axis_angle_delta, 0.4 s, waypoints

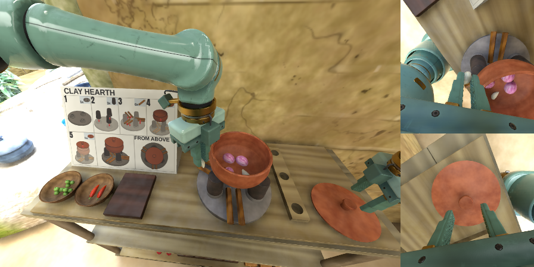R 398 -414 903, 1 0 -100, -96 27 -1, 48. L 410 23 1008, -7 -6 -100, 73 -69 -1, 13. Base. Head 5 41. Camera 193 7 1281, 75 6 -66, 8 -100 0

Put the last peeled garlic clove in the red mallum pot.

right position: 0.0 0.0 0.0; rotation: 0.99 -0.13 0.05 0.1
left position: 3.1 -11.0 -2.1; rotation: 0.66 -0.64 -0.39 4.7; gripper: 0.9
base: 0.0 0.0 0.0
